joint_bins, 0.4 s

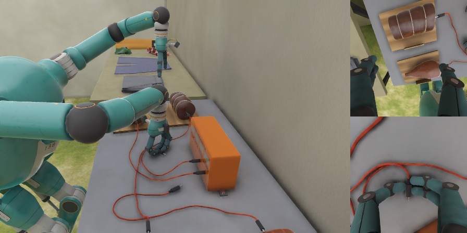R joints 118 40 -82 84 95 -85 13, 542 -14 -1, 0 -1 -100, 55 84 0, 8, tips 0 -14 129, 12 11 130, -12 12 130. L joints 139 84 -85 89 -68 106 -53, 516 325 228, 0 0 -100, 0 -100 0, 126, tips 0 75 145, 12 -74 147, -12 -74 147. Torso joints 358. Base. Camera 635 -741 517, -4 89 -45, 100 6 3

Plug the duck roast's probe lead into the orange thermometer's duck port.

128 128 128 128 128 128 128 0 128 131 127 128 126 127 128 126 127 128 128 128 128 128 128 128 255 128 128 128 128 128 128 128 128 128 128 128 128 128
